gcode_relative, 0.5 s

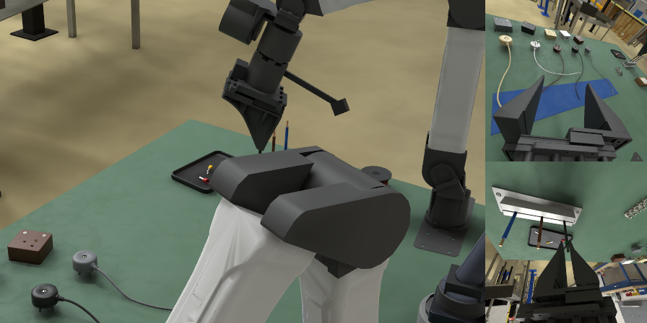R 366 -251 99, 32 14 -94, -32 95 3, 11. L 315 379 112, 74 -59 -32, -56 -80 19, 75. Camera -34 875 679, 32 -83 -46, -93 -38 4

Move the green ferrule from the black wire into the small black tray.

T1 G91 G1 X-0.7 Y1.8 Z0.0 A0.4 B0.1 C0.3 S2.4
